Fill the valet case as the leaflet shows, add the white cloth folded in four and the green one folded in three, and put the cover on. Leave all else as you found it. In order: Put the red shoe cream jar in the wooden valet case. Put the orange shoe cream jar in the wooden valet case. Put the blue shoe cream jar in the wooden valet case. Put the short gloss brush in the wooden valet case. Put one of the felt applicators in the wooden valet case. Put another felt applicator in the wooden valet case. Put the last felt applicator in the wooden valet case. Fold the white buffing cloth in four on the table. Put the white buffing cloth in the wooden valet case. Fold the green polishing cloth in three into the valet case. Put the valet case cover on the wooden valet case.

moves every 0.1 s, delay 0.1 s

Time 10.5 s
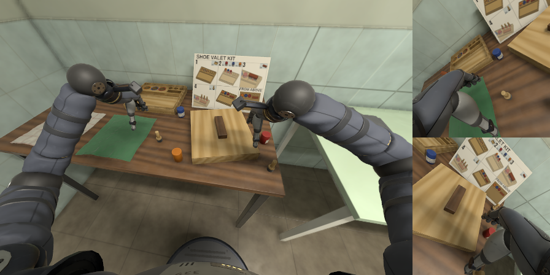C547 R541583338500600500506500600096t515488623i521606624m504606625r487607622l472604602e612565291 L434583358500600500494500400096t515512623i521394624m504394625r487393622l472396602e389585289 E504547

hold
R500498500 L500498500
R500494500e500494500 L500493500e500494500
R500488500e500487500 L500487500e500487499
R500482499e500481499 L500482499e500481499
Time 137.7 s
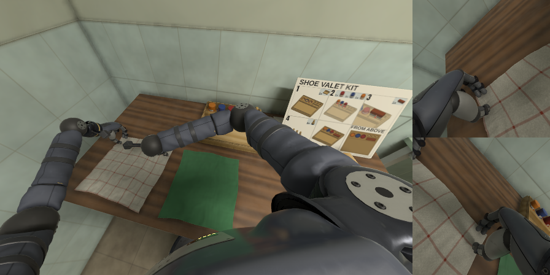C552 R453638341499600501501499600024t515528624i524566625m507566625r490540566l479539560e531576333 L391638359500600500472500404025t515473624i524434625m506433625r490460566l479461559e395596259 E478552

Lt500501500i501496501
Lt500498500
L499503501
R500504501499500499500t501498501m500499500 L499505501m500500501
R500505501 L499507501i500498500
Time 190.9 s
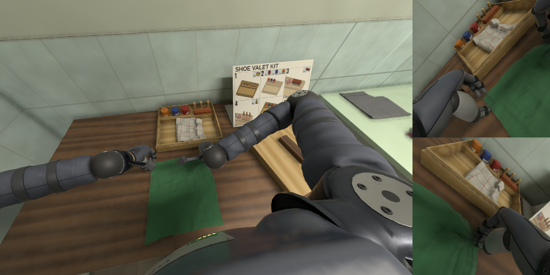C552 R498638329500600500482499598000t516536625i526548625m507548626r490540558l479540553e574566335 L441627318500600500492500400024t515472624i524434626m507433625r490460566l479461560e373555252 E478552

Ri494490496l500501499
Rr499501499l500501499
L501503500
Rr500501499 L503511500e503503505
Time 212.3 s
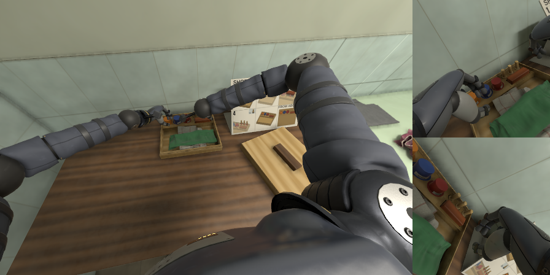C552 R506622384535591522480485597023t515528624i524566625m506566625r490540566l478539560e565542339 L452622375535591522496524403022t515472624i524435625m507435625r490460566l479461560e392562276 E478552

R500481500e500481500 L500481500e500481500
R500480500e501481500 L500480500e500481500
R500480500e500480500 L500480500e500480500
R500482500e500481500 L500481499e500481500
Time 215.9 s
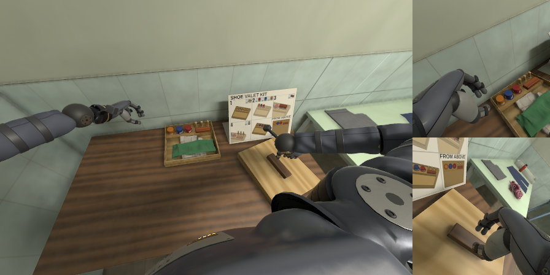C552 R596647336500600500590500544023t515528624i524566625m506566625r490540566l478539560e626551289 L424606364535591522496524403022t515472624i524435625m507435625r490460566l479461560e376547259 E478552

R507508497
R502503500500501500500
R500500500
L500499499
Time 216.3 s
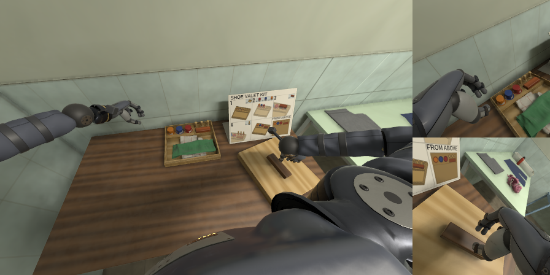C552 R598649335499600500591501542023t515528624i524566625m506566625r490540566l478539560e627551289 L424606364535591522496524403022t515472624i524435625m507435625r490460566l479461560e376547258 E478552

hold
hold
Rt500499501i500502501
Rt500491502i500511503m500506502r500500504
Rt500477502i499526502m499520503r499502525l502496512
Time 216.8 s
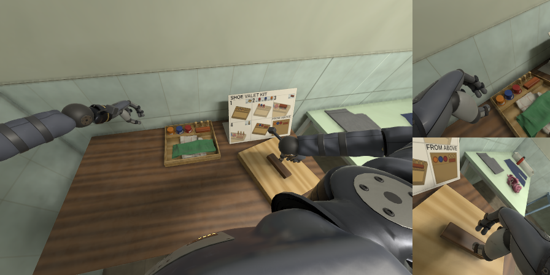C552 R598649335500600500591500542025t515527625i524567626m506566625r490540567l478539560e627551289 L424606363535591522496524403022t515472624i524435625m507435625r490460566l479461560e376547258 E478552

Rt500467499i497532498m498531501r496527550l499510538
Rt500470497i497527496m498531499r497558548l494543546
Rm499521498r499557527l492565526
Rm499510498r501534505l494553503
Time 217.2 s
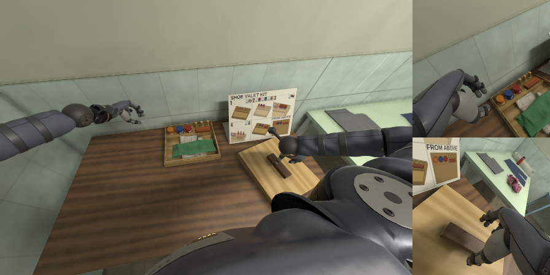C552 R598649335500600500591500542095t515492624i522603625m505600627r487580622l475564607e627551289 L424606364535591522496524403022t515472624i524435625m507435625r490460566l479461560e376547259 E478552

Rr501516498l499523495
Rr500509498l501505498
Rl500503498
hold
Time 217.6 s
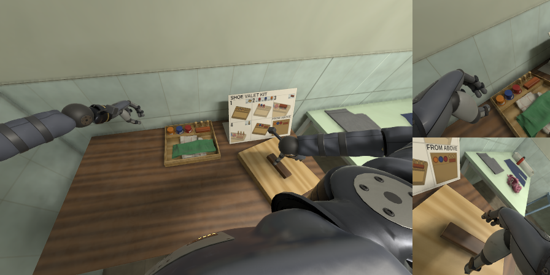C552 R598649335500600500591500542096t515488623i521606624m504606625r488605622l472602604e627551289 L424606363535591522496524403022t515472624i524435625m507435625r490460566l479461560e376547258 E478552

hold
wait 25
R500510500t500505501i500496501m500498500r500498500l500498501
R501522500t500509501i500492501m500495500r500495500l500495503
R501530501i500492501m500495500r500495500l500495503
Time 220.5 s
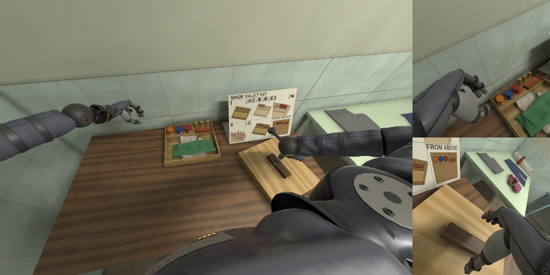C552 R598652336500600500591500542096t515491624i521603625m504605625r488605621l473599605e625552293 L424606364535591522496524403022t515472624i524435625m507435625r490460566l479461560e376547259 E478552

R501532501t500506500i500494500m500495500r500495500l500496502
R500527501t500505500i500495500m500495500r500495500l500496502
R500520499t500506500i500495500m500495500r500494500l500495502e492512510
R500511499t500506500i500495500m500495500r500495500
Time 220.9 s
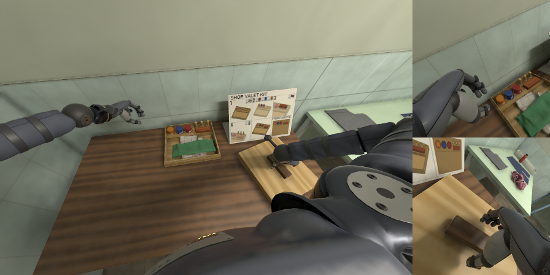C552 R598665336499600500591501542081t515500624i521594625m504598625r488598621l472593608e621557300 L424606363535591522496524403022t515472624i524435625m507435625r490460566l479461560e376547258 E478552

Rt500506500i500495500m500495500r500494500l500496501
Rt500506500i500495500m500495500r500495500l500495500
Rt500505500i500495500m500495500r500494500l500496500
Rt500505500i500495500m500495500r500495500l500496500
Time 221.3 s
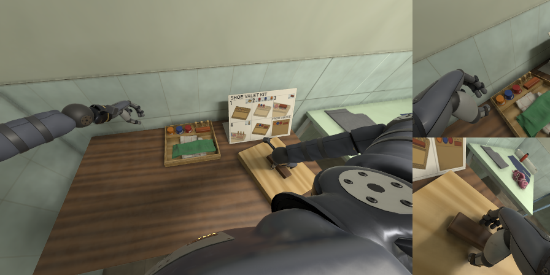C552 R598666336500600500591500542067t515508624i521587625m504592625r488591621l473586609e620557300 L424606364535591522496524403022t515472624i524435625m507435625r490460566l479461560e376547259 E478552

Rt500504500i500495500m500495500r500495500l500495500
Rt500504500i500495500m500495500r500495500l500495500
Rt500504500i500495500m500495500r500495500l500495500
Rt500504500i500495500m500495500r500495500l500495500
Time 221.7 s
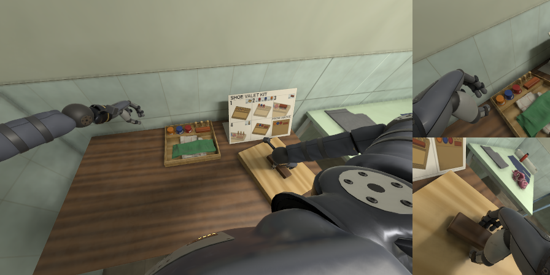C552 R598666336500600500591500542056t515513624i521581625m504585625r488584621l473580609e620557300 L424606363535591522496524403022t515472624i524435625m507435625r490460566l479461560e376547259 E478552

Rt500504500i500495500m500495500r500495500l500495500
Rt500504500i500495500m500495500r500495500l500495500
Rt500504500i500495500m500495500r500495500l500495500
Rt500504500i500495500m500495500r500495500l500495500
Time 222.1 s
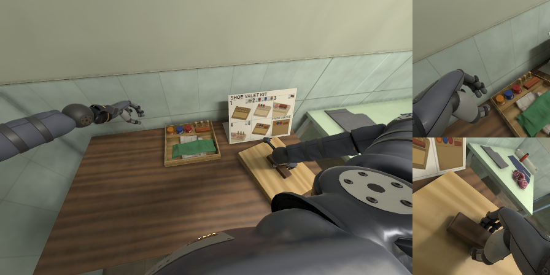C552 R598666336500600500591500542045t515517624i521575625m504579625r488578621l472574609e620557300 L424606363535591522496524403022t515472624i524435625m507435625r490460566l479461560e376547258 E478552

Rt500504500i500500499m500495500r500495500l500501500
Rt500499500i500501500m500495500r500495500
Rm500495500r500495500
Rt500501500m500501500r499500500
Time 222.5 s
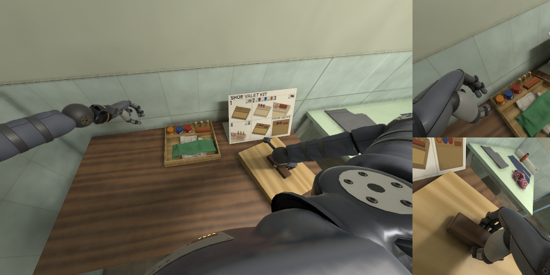C552 R598666336500600500591500542041t515518624i521574625m504573625r488573622l472574609e620557300 L424606363535591522496524403022t515472624i524435625m507435625r490460566l479461560e376547259 E478552

Rt502524495i500489498m500496499r500498499l500499500
Rt505545483i499477493m500489496r500494499l500498500
Rt507556470i499470489m500483494r501492498l500497500
Rt507553471r501491498l500497500
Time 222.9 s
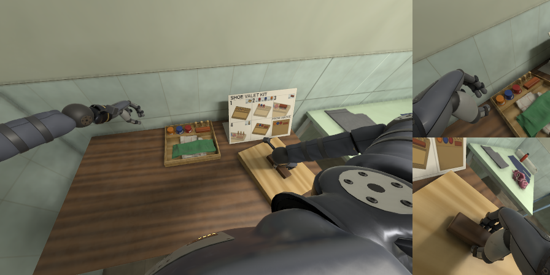C552 R598666336499600500591501542036t515522624i521572625m504573625r487573622l472573609e620557300 L424606363535591522496524403022t515472624i524435625m507435625r490460566l479461560e376547259 E478552

R500498500t507554469i499468488m501481493l500496500
R500488500r500491498
R500476500
R499464501i505466488r500493498l501496500
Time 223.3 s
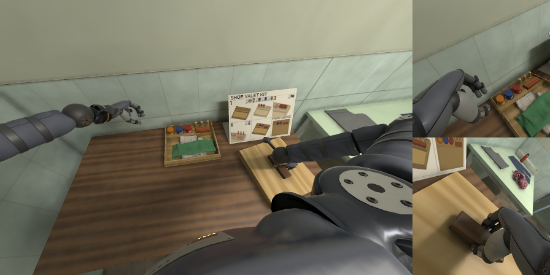C552 R598663335500600500591501542034t519524624i514573625m503572625r487569621l472570609e622555297 L424606363535591522496524403022t515472624i524435625m507435625r490460566l479461560e376547258 E478552

R497455501500499500500t501552470i506465487r501494499
R494453501500497500500
R491455503500495500500t499552470i505464486l500501500
R487458505500493500500i499466487m501483494r500493498
